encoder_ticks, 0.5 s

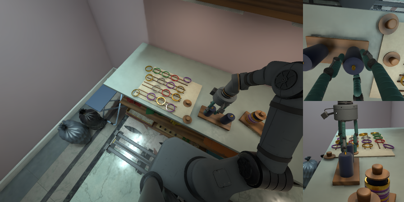R joints 50 -72 36 114 -10 36 -33, 479 9 81, -1 -1 -100, -73 68 0, 54. Torso joints 772. Base. Camera -2 201 788, 43 24 -87, 49 -87 0
2616,1225,2461,3340,1936,2453,1668,54,772,0,0,2048

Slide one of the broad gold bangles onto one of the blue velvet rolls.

2616,1225,2461,3340,1936,2453,1668,76,772,0,0,2048
